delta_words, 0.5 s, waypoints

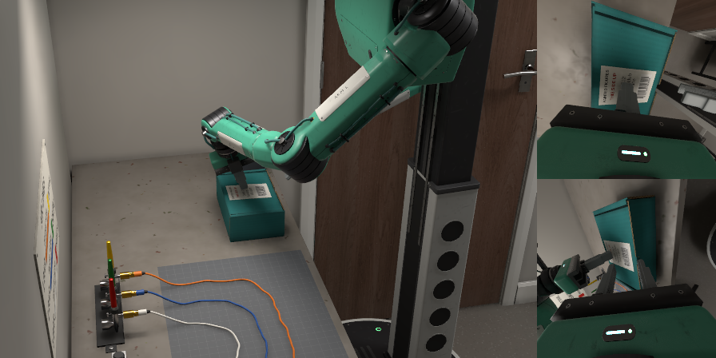R 47 1016 1846, -73 66 -17, 65 75 13, 40. L -62 1043 1815, 27 94 19, 93 -31 18, 0. Base. Camera 1966, 0 49 87, 100 -1 0

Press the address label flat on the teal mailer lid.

R right 5 up 21 away 34 cw 1 L left 17 down 16 near 3 tipaway 0 B500500500
